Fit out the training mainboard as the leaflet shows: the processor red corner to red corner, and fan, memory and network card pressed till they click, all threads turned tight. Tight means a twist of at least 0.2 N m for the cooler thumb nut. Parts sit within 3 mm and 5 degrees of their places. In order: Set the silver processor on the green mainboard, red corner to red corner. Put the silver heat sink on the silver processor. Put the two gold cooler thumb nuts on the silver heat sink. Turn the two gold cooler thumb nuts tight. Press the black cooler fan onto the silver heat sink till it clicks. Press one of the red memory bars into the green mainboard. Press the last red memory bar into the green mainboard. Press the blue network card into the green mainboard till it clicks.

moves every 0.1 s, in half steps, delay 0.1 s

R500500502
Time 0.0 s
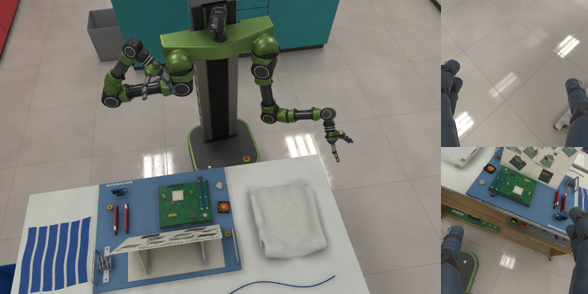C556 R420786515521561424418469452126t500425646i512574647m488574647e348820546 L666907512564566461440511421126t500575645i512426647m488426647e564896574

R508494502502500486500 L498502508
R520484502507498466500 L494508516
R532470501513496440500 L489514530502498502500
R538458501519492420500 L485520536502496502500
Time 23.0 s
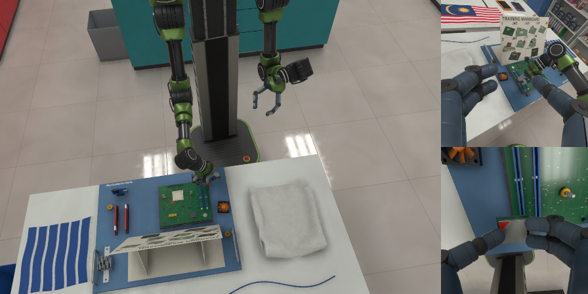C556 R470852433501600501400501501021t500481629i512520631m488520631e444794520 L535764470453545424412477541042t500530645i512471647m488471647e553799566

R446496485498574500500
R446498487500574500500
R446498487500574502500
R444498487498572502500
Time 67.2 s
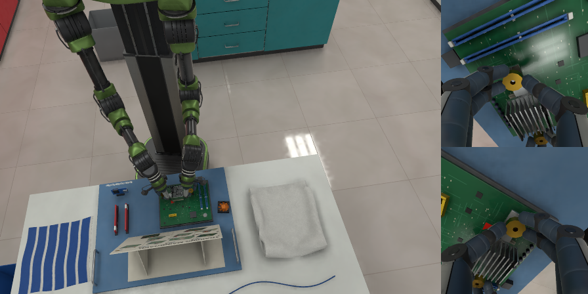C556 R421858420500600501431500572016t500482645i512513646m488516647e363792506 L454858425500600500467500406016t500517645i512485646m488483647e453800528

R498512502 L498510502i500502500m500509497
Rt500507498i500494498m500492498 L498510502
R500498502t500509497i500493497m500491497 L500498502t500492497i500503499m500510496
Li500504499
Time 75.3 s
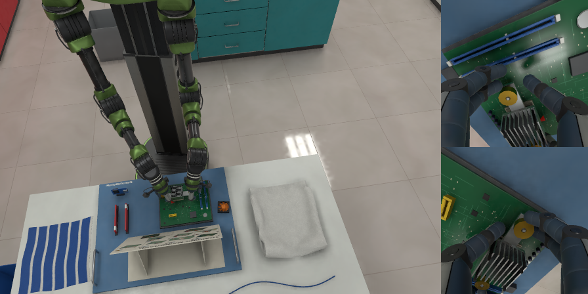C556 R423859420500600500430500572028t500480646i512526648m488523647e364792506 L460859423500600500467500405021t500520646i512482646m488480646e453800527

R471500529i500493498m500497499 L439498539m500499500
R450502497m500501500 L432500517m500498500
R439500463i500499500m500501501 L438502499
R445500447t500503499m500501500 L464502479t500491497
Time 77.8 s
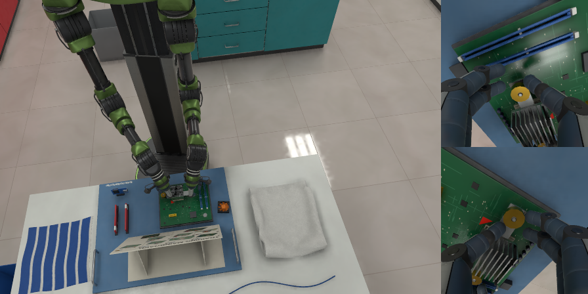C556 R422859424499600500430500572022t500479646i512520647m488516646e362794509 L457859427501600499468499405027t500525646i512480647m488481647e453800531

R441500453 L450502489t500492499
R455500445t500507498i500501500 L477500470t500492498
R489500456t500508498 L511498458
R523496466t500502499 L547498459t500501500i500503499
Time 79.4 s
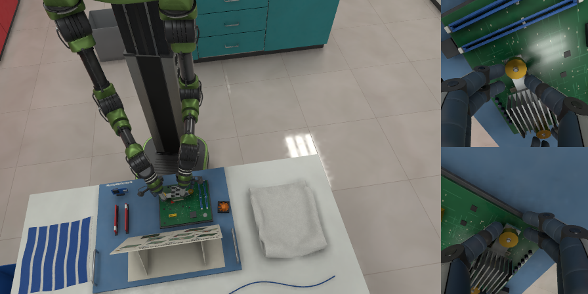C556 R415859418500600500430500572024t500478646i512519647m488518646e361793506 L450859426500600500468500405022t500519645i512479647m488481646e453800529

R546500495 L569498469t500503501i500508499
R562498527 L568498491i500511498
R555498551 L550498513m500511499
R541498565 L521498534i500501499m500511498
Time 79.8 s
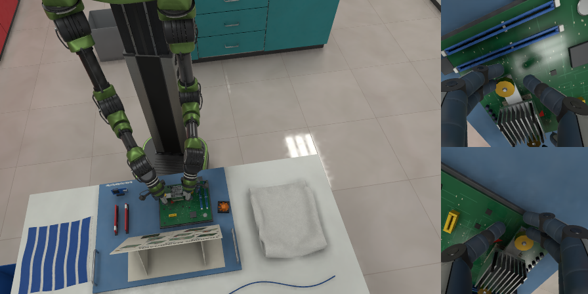C556 R420859416499600500430499572027t500480646i512519646m488529648e365791503 L459859421500600500467500405024t500520645i512481647m488476647e453800524

R507496552m500488498 L487498546i500499500m500504499
R487498546m500488498 L451498545m500501500
R478496520500494498500m500493499 L433498531m500499500
R480498486500478500500m500499500 L432500507
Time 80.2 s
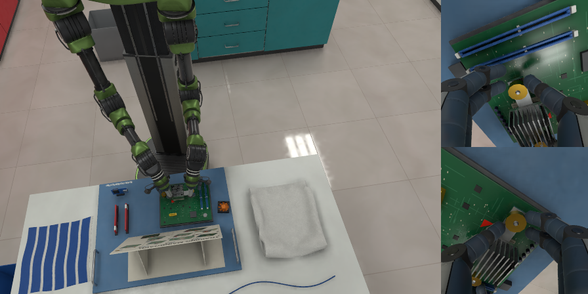C556 R422859424499600500430500571023t500479646i512520647m488517647e362794509 L457859427501600499468499405026t500524647i512481646m488482646e453800531

R489500470502464500500t500502499m500502500 L448502489t500493498
R492500474500456500500m500503500 L477500466t500493498
R496498488500462498500t500503499 L505498468500494500500t500498499
R500498498500476498500t500501500 L522498486500484500500t500504501
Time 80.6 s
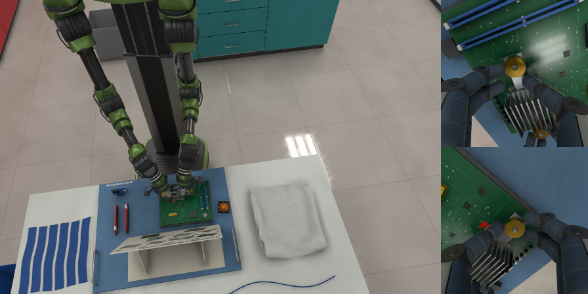C556 R421859421499600500417499556023t500479645i512519646m488519647e363792504 L450859426500600500468500405019t500515644i512476647m488481646e453800528

R500498500 L528498501500474500500t500506502i500508498
L524500504500468500500i500511498
L510498504498472500500i500510498
L502498502498482498500i500508498
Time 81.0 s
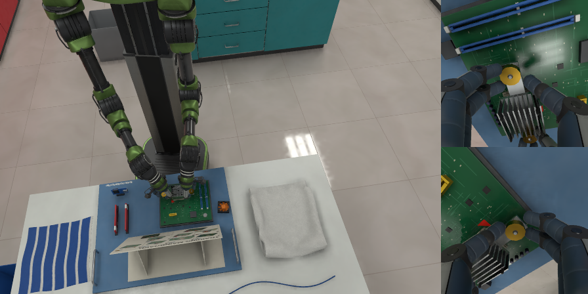C556 R421859420500600500414500550023t500480646i512519646m488520647e363791503 L453859425500600500482500402023t500520645i512479647m488481646e453800529

hold
Rm500498500
hold
L500498500500500500500
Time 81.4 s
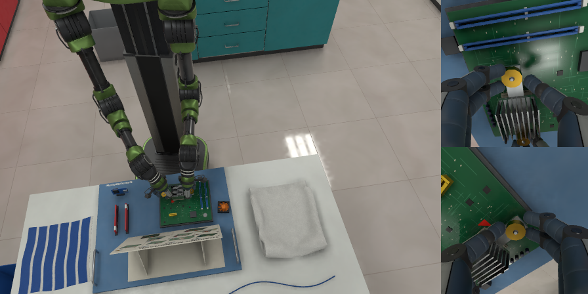C556 R421859420500600500414500550023t500480646i512519646m488520647e363791503 L454859425500600500488500401023t500521646i512481647m488481646e453800529

Rt500504500i500496500 Lt500496500i500503499m500503500
R502500506t500505500m500499500 L502498502t500495500i500501500m500504500
R504502510t500503500i500495500 L506500504t500495500m500499500
R504502512t500500499i500495500 Li500501500m500499500
Ri500495500 Lt500489495i500509497m500509497
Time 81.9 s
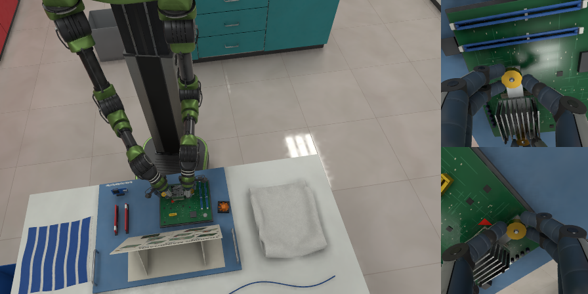C556 R421859421500600500414500550019t500481646i512514646m488520647e363792504 L454859425500600500488500401019t500517646i512481647m488481647e453800529

Ri500495500 Lt500479489i500517493m500519493
Rt500513496i500493497m500491497 Lt500474486i500521491m500524490
Rt500524490i500486493m500482493 Lt500473485i500521491m500525489
Rt500531484i500479489m500477490
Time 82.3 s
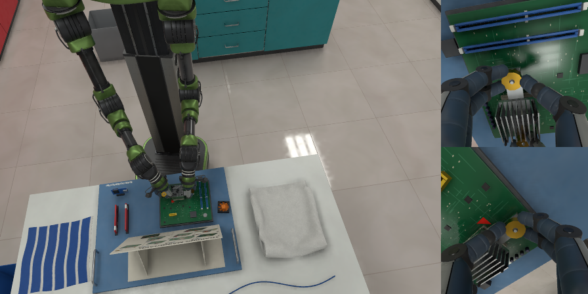C556 R421860421500600500414500550014t500483645i512512646m488516646e363792504 L454860425500600500488500401014t500515644i512484645m488482646e453800529

Rm500479491
L500498504500502500500
R498498504500506500500 L500498504500508500500
R498498504500514500500 L500498504500516500500
R500498504500520500500 L500496504500524500500
R500498506500522500500 L500498504500526500500
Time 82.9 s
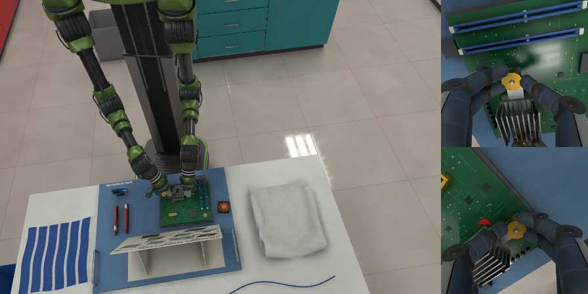C556 R421860421500600500416500554013t500484645i512511646m488517646e363792505 L454860425500600500483500401014t500515644i512484645m488483646e453800529

R500496506500518500500 L500498504500522500500
R500496506500514500500 L500498504500516500500
R500498506500510500500 L500496504500512500500
R500498506500508500500m500478490 L500496504498510500500
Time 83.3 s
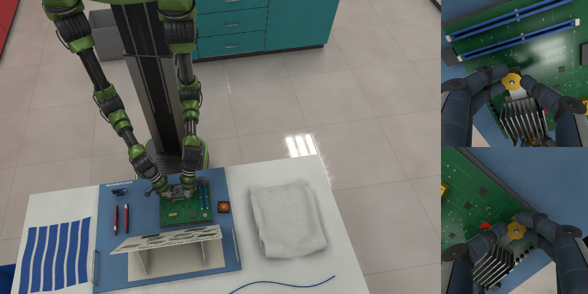C556 R421860421500600500421499562013t500484644i512510645m488517646e363792505 L454860425500600500472500404015t500515644i512484645m488483646e453800529

R500496506500508498500 L500498504498510498500
R500496508500508498500 L500498504498510500500
R502496508500508500500 L500498504500510500500
R502498508500508500500 L500498504500510500500
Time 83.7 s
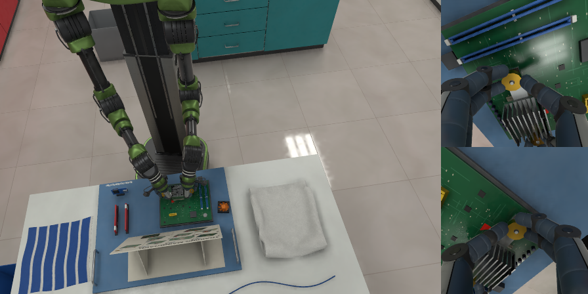C556 R421860421500600500424500565012t500484644i512509645m488517646e363792506 L454860425500600500467500405014t500515644i512484645m488483646e453800529

R502498508500508500500i500484492m500477490 L500496504500510500500
R502498508500508500500 L500496504500510500500
R502496508500508500500 L500498504500510500500
R502496508500508500500 L500498504500510500500i500519492
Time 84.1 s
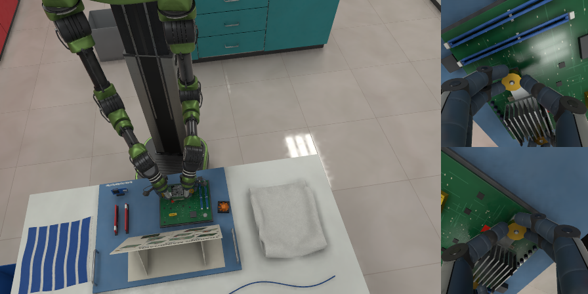C556 R421860421499600500427499569011t500485644i512509645m488517646e363792506 L454860425500600500463500407014t500515644i512485645m488483646e453800528

R502498508500512498500 L500498504500516500500
R504498508500516498500 L500496504500520500500
R504496508500514498500 L498496504500524500500
Rt500526486m500475489 L498496506500526500500i500515493m500526488
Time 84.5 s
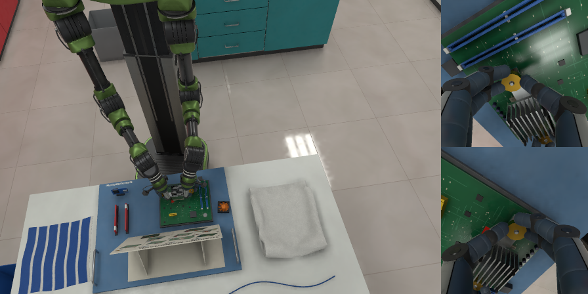C556 R421860421500600500432500573011t500485644i512508645m488518646e363793507 L455860425500600500455500411013t500515644i512487645m488483646e453800527

R504496508500504500500 L498498506498528500500
L500498506498526500500
L500496506500522500500
L500498506500516500500
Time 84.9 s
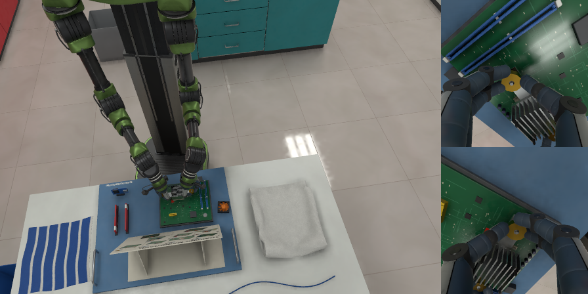C556 R421860421500600500434500575011t500485644i512508645m488518646e363793507 L454860425500600500444500417013t500515644i512487645m488483646e453800526

L500498504500512500500
L500498504500512500500
L502496504500510500500
L502496504500510500500
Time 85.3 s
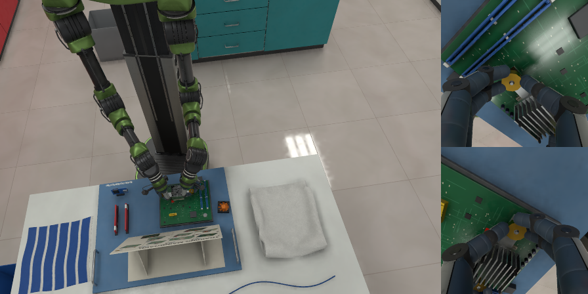C556 R421860421499600500434500575011t500485644i512507645m488518646e363793507 L454860425500600500437500422013t500515644i512486645m488483646e453800525

hold
hold
hold
Rt500520491i500490495m500480492 Lt500479490i500513495m500518492
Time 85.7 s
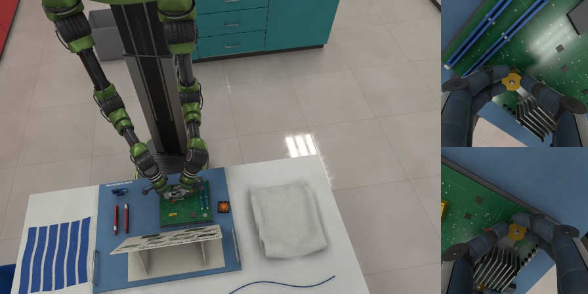C556 R421860421499600500434500575011t500485644i512507645m488518646e363793507 L454860425500600500435500424013t500515644i512486645m488484646e453800525

R504496508t500507498i500496499m500493498 Lt500493497i500504499m500506498
Rt500499500i500501500m500501500 Lt500501500i500499500m500499500
R504496508t500498500i500502500m500502500 L502496502t500502500i500498500m500498500
Rt500498499i500503499m500503500 Lt500502500i500497500m500497500
Rt500497500i500504500m500504500 Lt500503500i500496500m500496500
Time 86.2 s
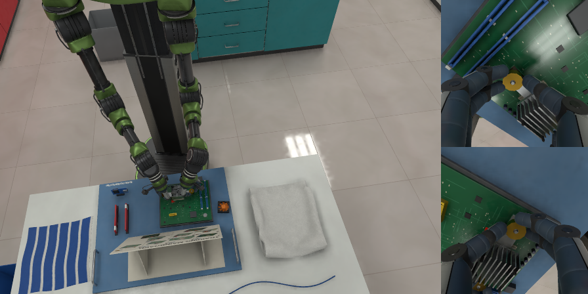C556 R421860421499600500434500575016t500482645i512509645m488520646e363793507 L455859425500600500435500424020t500519645i512483646m488481646e453800525

Rt500493500i500514500m500505500 Lt500506500i500494501m500494500
R504496506500498500500t500493501i500517501m500503500 L500498504500498500500t500506500i500494501
R502498506500478500500t500496501i500518501 L500498504500478500500t500504500m500497500
R498498502500456500500i500507501 L498498502500456500500m500499500
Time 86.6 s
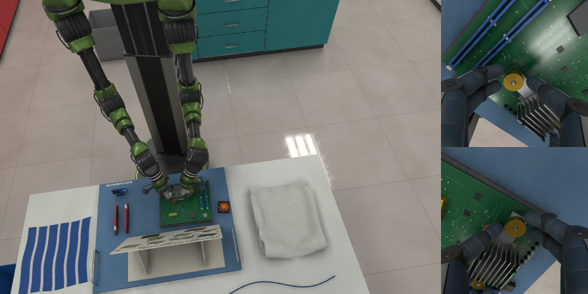C556 R422859422499600500432500573033t500475645i512525646m488524647e363793507 L455859426500600500437500422031t500525645i512477646m488476646e453800525

R496498502500440500500i500500501 L498498500500438500500
R496498502500438498500i500497501 L496498500500432500500i500499500
R498498502500454498500i500497500 L498498502498430500500
Rt500499500 L498496502498436500500
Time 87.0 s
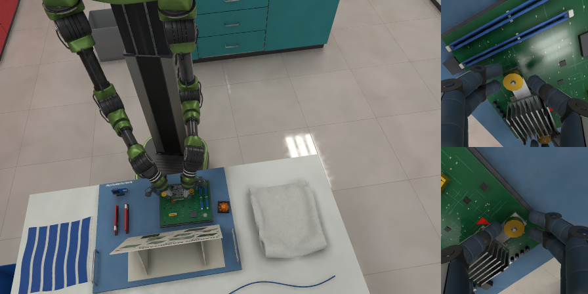C556 R421859422500600500412500547032t500476645i512525647m488524647e363792505 L455859425500600501470501405032t500525645i512476646m488476646e453800528

L500498502498454500500
hold
hold
Rt500497501
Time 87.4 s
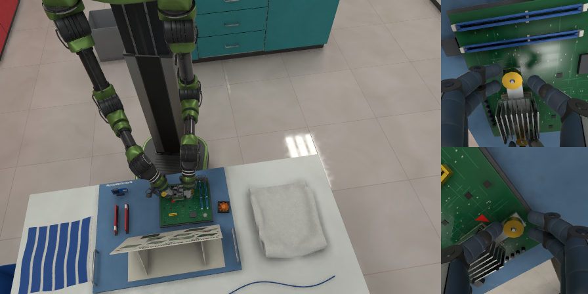C556 R421859422500600500410500544031t500477645i512525646m488524647e363792504 L455859425500600500489500401032t500525645i512476646m488476646e453800529

Rt500496501
hold
hold
Rt500496501
Rt500495501 L500498504
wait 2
L502500502
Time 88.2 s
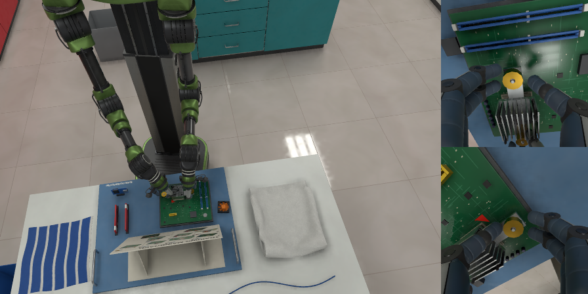C556 R421859422500600500410500544032t500476646i512525646m488524647e362792504 L454859426500600500489500401032t500525645i512476646m488476646e453800530

Rt500495500
hold
Rt500494500 L500498502
Rt500503501i500495500m500495500 Lt500496500i500505500m500505500
R508500502t500503501 L498500502
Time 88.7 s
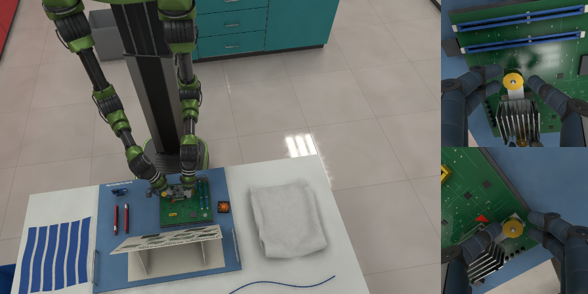C556 R421859422501600500410500544031t500476645i512524646m488523647e362792504 L455859426500600500489500401031t500525645i512477646m488476646e453800530

R508502502t500504500m500495500 Lt500496500i500505500
R506502502500500502500t500505500i500495500m500495500 Lt500496500i500505500m500505500
Rt500504500m500495500 Lt500496500i500505500
Rt500498501i500495500m500495500 Lt500496500i500505500m500505500
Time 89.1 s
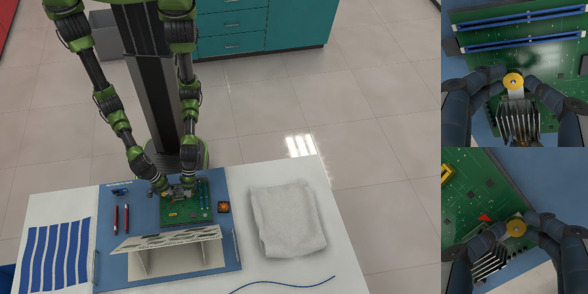C556 R422859421500600500410500544018t500483645i512518647m488518647e363792504 L455860426500600500489500401020t500519645i512483647m488482647e453800530

R500502504i500495500m500500499 Lt500496500i500505500m500499500
Rt500510496i500493497m500491496 Lt500496499i500504499m500504499
Rt500522490i500486494m500483493 Lt500485493i500512495m500513495
Rt500530484i500479490m500477490 Lt500480490i500516492m500518493
Rt500528485
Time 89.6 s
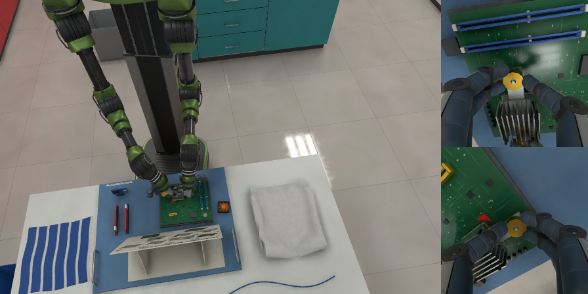C556 R422860421500600500410500544014t500485644i512515646m488516646e363791504 L455860426500600500489500401015t500517644i512486646m488484646e453800530

Rt500526486 Lt500481492i500516494
R498500504500504500500 L500496502500504500500i500516494
R498500504500512500500 L500496502500512500500
R500498504500518500500 L500498502500520500500
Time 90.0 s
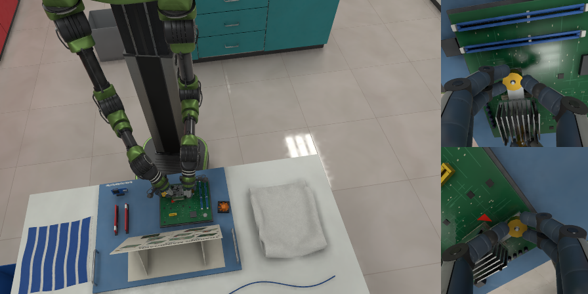C556 R422860421500600500411500545013t500485644i512515646m488516646e363792504 L455860426500600500487500401014t500516644i512486646m488484646e453800529

R500498504500522500500 L500498502500524500500t500478489i500518492m500519492
R500498504500524500500 L500498502500526500500t500476488i500520491m500521491
R500498504500524500500 L500498502500526500500t500473486i500523489m500523490
R500498504500522500500 L500496502498524500500
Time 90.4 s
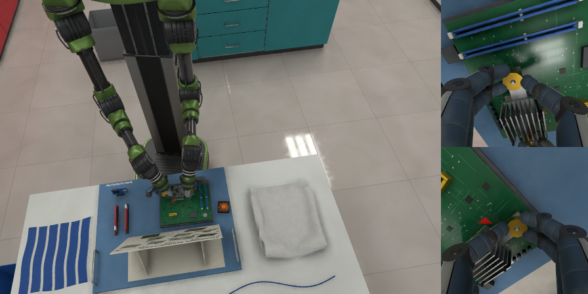C556 R422860421500600500417500556014t500485644i512515646m488516646e363792505 L454860426500600501474501403014t500516644i512486646m488485646e453800529

R500498504500516500500 L500496502498520500500m500522490
R500498504498514500500 L500496502498514500500
R500498504498510500500 L500498502500512500500
R500498504500510498500 L500498502500510500500
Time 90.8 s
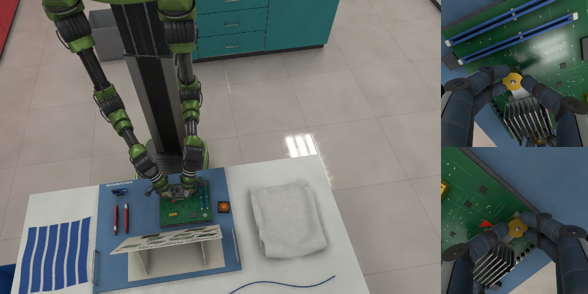C556 R422860421499600500422500562014t500485644i512515646m488516646e363792506 L454860426500600500465500406013t500516644i512486646m488485646e453800528

R500498504500510498500 L500496502500510500500
R500498504500510498500 L500496502500510500500
R500498504500510500500 L500496502498512500500
R500498504500510500500 L500498502498512500500
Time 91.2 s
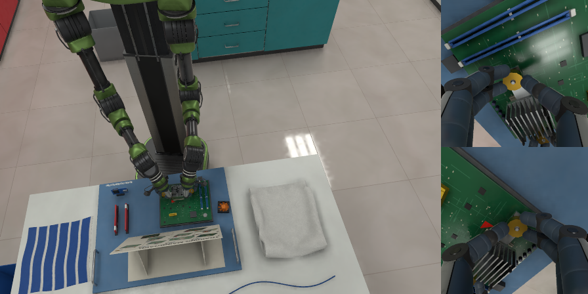C556 R422860421500600500424500565014t500485644i512515646m488516646e363792506 L454860426500600501461500408014t500516644i512486646m488485646e453800528

R500498504500510500500 L502498502498512500500
R500498504500510500500 L502496502500510500500
R500498504500510500500 L502496502500510500500
R500498504500510500500 L500496502500510500500
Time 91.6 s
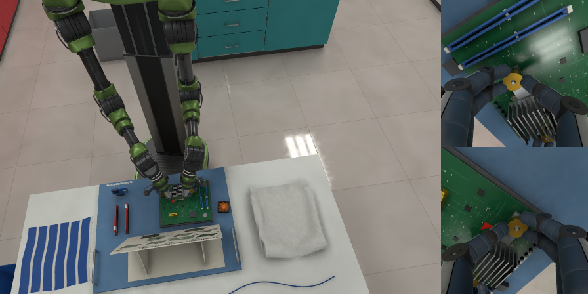C556 R422860421500600500427500569014t500485644i512515646m488516646e363792506 L454860426500600501456500410014t500516644i512486646m488485646e453800527

R500498504498510500500 L500498502500512500500
R500498504498510500500 L500498502498512500500
R500498504500510498500 L502496502498512500500
R500498504500510498500 L502496502498510500500
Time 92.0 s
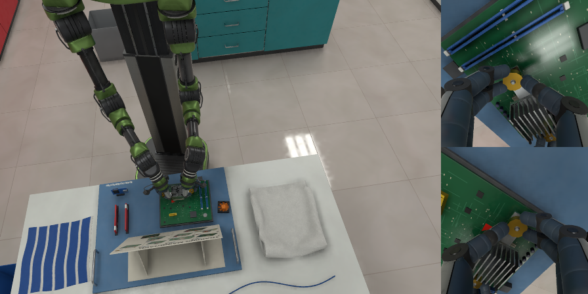C556 R422860421499600500430500572014t500485644i512515646m488516646e364793507 L454860426499600500451500413014t500516644i512486646m488485646e453800527

R500498504500512498500 L502496502500510500500
L502498502500510500500
L502498502500512498500
R500498504500504500500 L502496502500512498500
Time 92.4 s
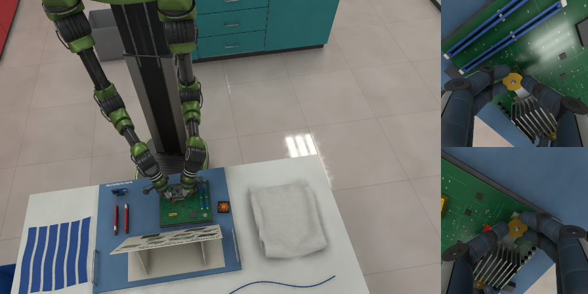C556 R422860421500600500433500574014t500485644i512515646m488516646e363793507 L454860426499600500447500415014t500516644i512486646m488485646e453800526

L502496502500512500500
L502498502500512500500
L502498502498512500500
L502496502498512500500
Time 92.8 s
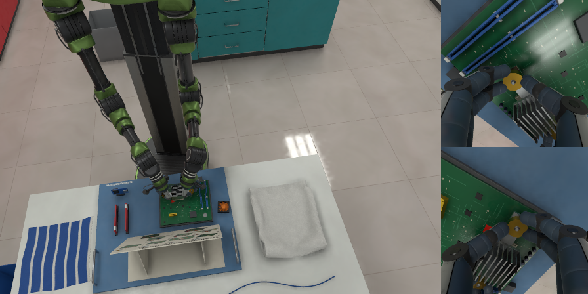C556 R422860421500600500433500574014t500485644i512515646m488516646e364793507 L454860426500600501443500418014t500516644i512486646m488485646e453800526

L502496502498510500500
L500498502500510500500
L500498502500512500500
L500498502500512500500
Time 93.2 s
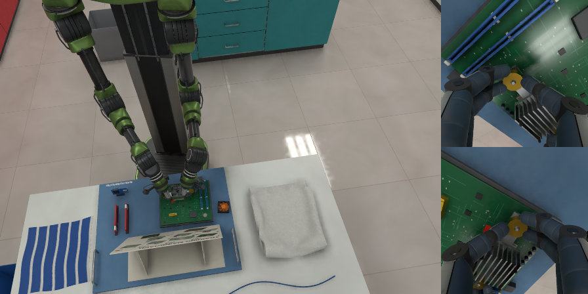C556 R422860421500600500433500574014t500485644i512515646m488516646e364793507 L454860426500600500439500421014t500516644i512486646m488484646e453800525

R500498502500500500500 L500498502500500500500
hold
hold
hold
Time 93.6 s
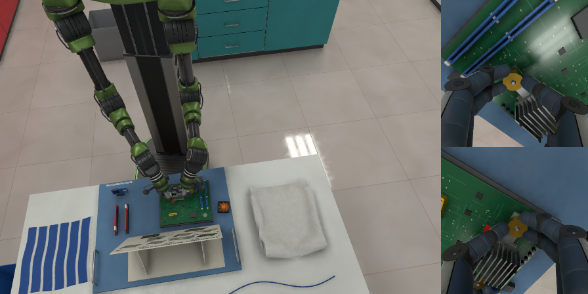C556 R422860421499600500432500574014t500485644i512515646m488516646e364792507 L454860426499600501440500420014t500516644i512486646m488484646e453800525

hold
Rt500525487m500478491 Lt500475487i500522490
Rt500512495i500490496m500489496 Lt500487495i500511496m500511496
R500496502t500499500i500500501m500499500 L500496502t500501500i500500501m500500501
Rt500498500i500502500m500501500 Lt500501500i500498500m500498500
R500496502t500498500i500503500m500502500 L500496502t500502500i500497500m500497500
R500494502t500498500i500503500m500503500 L498494502t500503499i500497499m500497499
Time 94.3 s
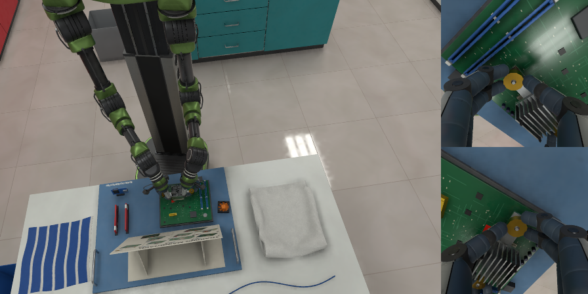C556 R422859421499600500433500574019t500482644i512517646m488519646e364793507 L455859426500600501440500420019t500519645i512484647m488481647e453800525

R500490504i500502500 L498492502
R500478502 L498484504i500498500
R498464502i500501499 L500474504t500501501i500496500m500498500
R498438500i500500499 L500458502500498500500
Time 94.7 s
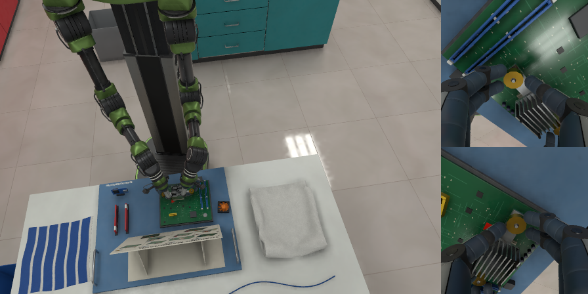C556 R422856421500600500433500574022t500481644i512519646m488521647e363793507 L455857426499600501439500421024t500522644i512481646m488479646e453800525

R498422502t500498500i500502500 L502448500t500501501
R498434502t500497501 L502458500500496500500
Rm500501500
R498488502t500498501
